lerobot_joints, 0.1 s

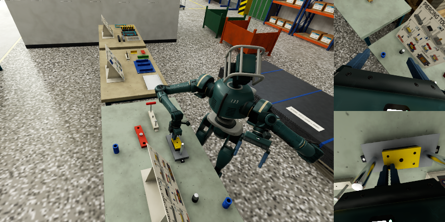R joints 75 45 -81 114 -101 92 -88, 405 -162 75, 1 0 -100, 40 91 0, 8. L joints 92 68 -55 127 -107 102 61, 443 303 343, 66 12 -75, 18 -98 0, 104. Torso joints 419. Base. Camera 1081 326 1024, -58 -49 -65, -69 73 6
{"right_j1.pos": 74.6, "right_j2.pos": 44.8, "right_j3.pos": -81.4, "right_j4.pos": 114.4, "right_j5.pos": -101.3, "right_j6.pos": 92.4, "right_j7.pos": -87.5, "right_grip.pos": 7, "left_j1.pos": 92.0, "left_j2.pos": 67.5, "left_j3.pos": -55.1, "left_j4.pos": 126.9, "left_j5.pos": -106.6, "left_j6.pos": 102.1, "left_j7.pos": 61.4, "left_grip.pos": 94, "t1.pos": 418.6, "forward.pos": 0.0, "left.pos": 0.0, "turn_left.pos": 0.0}

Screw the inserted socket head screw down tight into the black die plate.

{"right_j1.pos": 74.2, "right_j2.pos": 44.6, "right_j3.pos": -80.8, "right_j4.pos": 114.3, "right_j5.pos": -101.4, "right_j6.pos": 92.9, "right_j7.pos": -61.0, "right_grip.pos": 0, "left_j1.pos": 92.1, "left_j2.pos": 67.5, "left_j3.pos": -55.1, "left_j4.pos": 126.9, "left_j5.pos": -106.5, "left_j6.pos": 102.2, "left_j7.pos": 61.4, "left_grip.pos": 94, "t1.pos": 418.3, "forward.pos": -0.1, "left.pos": -0.1, "turn_left.pos": 0.0}
